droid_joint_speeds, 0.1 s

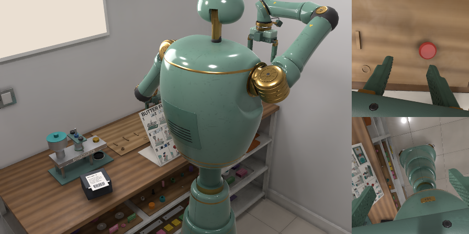R joints 124 8 -97 95 -90 104 -129, 347 26 582, 0 0 -100, 0 -100 0, 110. L joints -11 36 36 70 62 -97 70, 204 655 127, 1 9 -100, 99 -16 -1, 52. Torso joints 567. Base. Camera -934 -829 1113, 58 65 -48, 73 -68 -3

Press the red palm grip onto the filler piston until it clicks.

[0.00, 0.00, 0.00, 0.00, 0.00, 0.00, 0.00, 0.00, 0.68, 0.05, -0.46, -1.13, -0.38, 0.85, -0.61, 0.53, 0.000, 0.000, 0.000, 0.00]
